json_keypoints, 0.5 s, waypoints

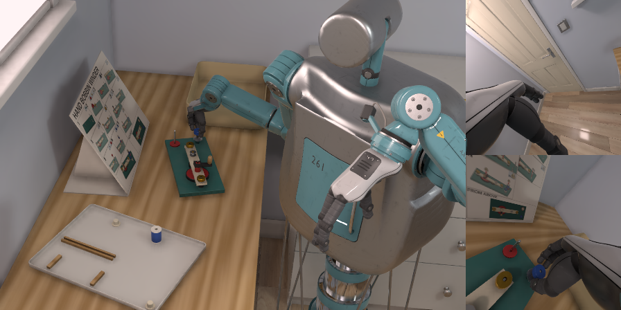R -13 -672 66, -1 1 -100, -26 -97 0, 32, tips 15 23 124, 24 71 126, 6 70 125. L 426 266 504, 0 0 -100, -100 0 0, 96, tips 15 12 123, 21 -106 124, 4 -106 125. Base. Camera 1133 766 1188, -56 -62 -55, -76 65 5
{"right": {"points": [-11.4, -673.2, 185.7, -5.9, -647.1, 65.8, -19.6, -697.6, 65.6], "thumb": [14.9, 23.3, 124.0], "index": [24.2, 70.9, 125.6], "middle": [5.7, 70.3, 125.3]}, "left": {"points": [426.0, 266.5, 623.6, 367.8, 266.4, 503.7, 483.8, 266.4, 503.5], "thumb": [15.2, 12.0, 123.1], "index": [21.2, -105.7, 124.2], "middle": [4.1, -106.2, 125.3]}, "base": [0.0, 0.0, 0.000]}

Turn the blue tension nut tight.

{"right": {"points": [-14.8, -671.7, 185.8, -32.7, -652.9, 65.7, 3.5, -691.6, 66.0], "thumb": [15.0, 22.8, 124.0], "index": [24.2, 71.2, 125.6], "middle": [6.7, 71.3, 125.3]}, "left": {"points": [425.8, 266.7, 623.7, 367.7, 266.5, 503.7, 483.7, 266.5, 503.6]}}
